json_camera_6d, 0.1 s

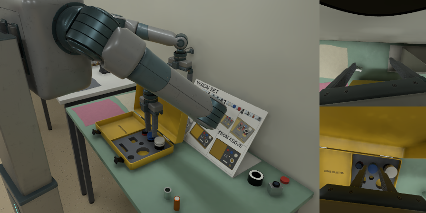R -40 119 1200, -1 88 47, 56 39 -73, 47. L 105 -102 1401, -1 88 47, 70 34 -63, 128. Base. Camera 743, 1 -88 -47
{"right": {"position": [-0.040, 0.119, 1.200], "rotation": [0.831, -0.254, 0.494, 0.556, 0.392, -0.733], "gripper": 0.047}, "left": {"position": [0.105, -0.102, 1.401], "rotation": [0.710, -0.325, 0.624, 0.704, 0.338, -0.625], "gripper": 0.128}, "base": [0.000, 0.000, 0.000]}

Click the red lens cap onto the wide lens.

{"right": {"position": [-0.026, 0.103, 1.170], "rotation": [0.832, -0.254, 0.493, 0.555, 0.391, -0.734], "gripper": 0.047}, "left": {"position": [0.105, -0.102, 1.401], "rotation": [0.710, -0.326, 0.624, 0.704, 0.337, -0.625], "gripper": 0.128}, "base": [0.000, 0.000, 0.000]}
